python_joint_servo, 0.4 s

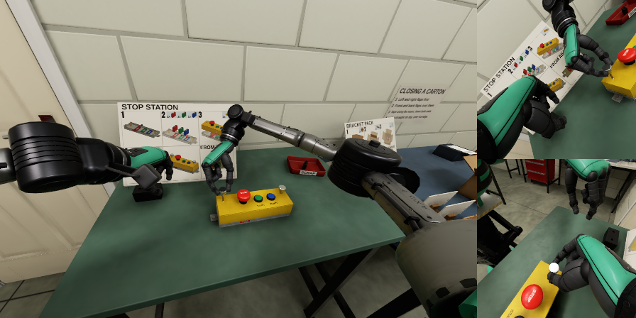R joints 94 35 -82 68 130 -98 -44, 478 -127 984, -53 -8 -85, -6 100 -6, 7, tips 15 31 124, 15 62 125, 7 45 63, -10 42 56, -22 42 51. L joints 109 48 -92 124 58 -57 54, 494 18 1029, 24 -11 -97, -80 54 -26, 16, tips 15 -25 124, 15 -69 125, 6 -44 74, -10 -40 66, -21 -39 60. Torso joints 226. Base. Camera 152 -33 1298, 78 -33 -53, -36 -93 5
right.servo_j([1.647, 0.614, -1.437, 1.187, 2.261, -1.718, -0.771])
right.gripper.move(0.007)
right.move_thumb(0.015, 0.031, 0.124)
right.move_index(0.015, 0.062, 0.125)
right.move_middle(0.007, 0.045, 0.063)
right.move_ring(-0.010, 0.042, 0.056)
right.move_little(-0.022, 0.042, 0.051)
left.servo_j([1.904, 0.841, -1.607, 2.170, 1.006, -0.991, 0.951])
left.gripper.move(0.016)
left.move_thumb(0.015, -0.025, 0.124)
left.move_index(0.015, -0.069, 0.125)
left.move_middle(0.006, -0.044, 0.074)
left.move_ring(-0.010, -0.040, 0.066)
left.move_little(-0.021, -0.039, 0.060)
torso.move(0.226)
base.move(0.000, 0.000, 0.000)

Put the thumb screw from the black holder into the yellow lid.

right.servo_j([1.641, 0.614, -1.437, 1.186, 2.257, -1.715, -0.777])
right.gripper.move(0.000)
right.move_thumb(0.017, 0.050, 0.117)
right.move_index(0.018, 0.043, 0.118)
left.move_little(-0.021, -0.039, 0.059)
